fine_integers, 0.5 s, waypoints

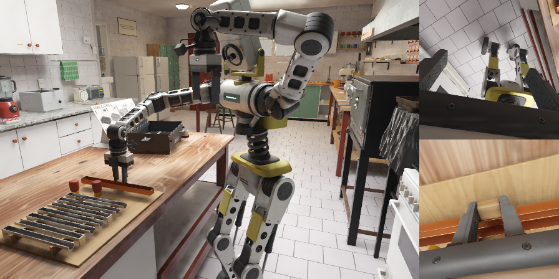R 536 -183 50, 1 -1 -100, -67 75 -2, 30. L 342 217 426, 0 0 -100, 0 -100 0, 110. Base. Camera 719 944 527, -46 -85 -27, -88 47 -1
53633,-18295,4998,-11161,29257,-219,2961,34178,21655,42577,-31415,-29,2,11000,0,0,0

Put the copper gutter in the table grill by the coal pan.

46171,-25380,11942,-8076,30297,-170,0,34108,21679,42617,-31417,-24,-17,11000,-3,1,2
